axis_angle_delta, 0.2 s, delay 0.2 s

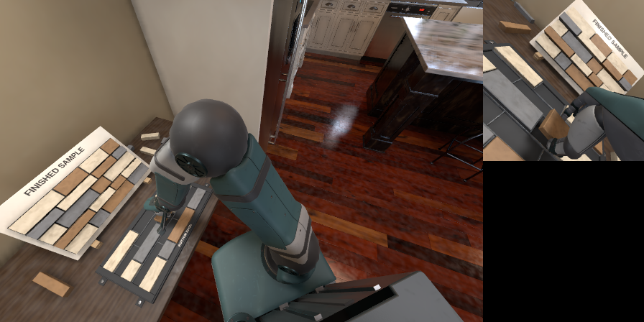R 358 354 884, 2 -2 -100, 63 77 0, 23, tips 15 20 124, 15 71 125, 7 45 63. Base. Camera 10 148 1573, 57 -20 -80, -33 -94 0

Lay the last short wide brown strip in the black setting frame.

position: 0.2 -0.1 -0.5; rotation: -0.70 0.41 -0.59 0.4; gripper: 0.8; thumb: 0.1 1.8 -0.4; index: 0.2 -1.8 -0.4; middle: 0.0 0.0 0.0
base: 0.0 0.0 0.0
